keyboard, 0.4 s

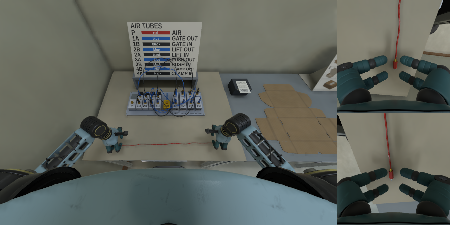R 262 628 187, -3 100 2, 8 -1 100, 21, tips 19 -18 109, 19 19 109, -19 19 109, -19 -18 109. L -276 626 171, 4 100 1, 11 0 -99, 21, tips 19 19 109, 19 -19 109, -19 -19 109, -19 19 109. Base. Head 0 60. Camera 682, 0 87 50, 100 0 0

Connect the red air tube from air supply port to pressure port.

R> d1 f8 s2 q1 l1 x1 L> a4 f8 s1 e1 j1 x1
